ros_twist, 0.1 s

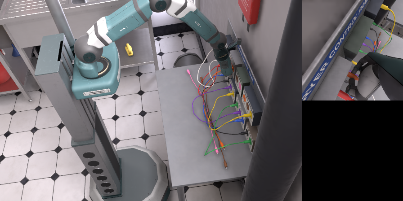R 674 91 248, 31 60 -73, -5 -76 -65, 4, tips 15 34 106, 18 60 108, 6 45 63. Camera 326 -975 1359, -4 64 -76, 99 -9 -13

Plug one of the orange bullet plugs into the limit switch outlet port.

twist: {linear: {x: -0.055, y: -0.034, z: 0.041}, angular: {x: 0.00, y: 0.03, z: -0.05}}
gripper: {position: 0.012}
thumb: {thumb_x: 0.010, thumb_y: -0.001, thumb_z: -0.002}
index: {index_x: 0.000, index_y: 0.000, index_z: 0.000}
middle: {middle_x: 0.000, middle_y: 0.000, middle_z: 0.022}
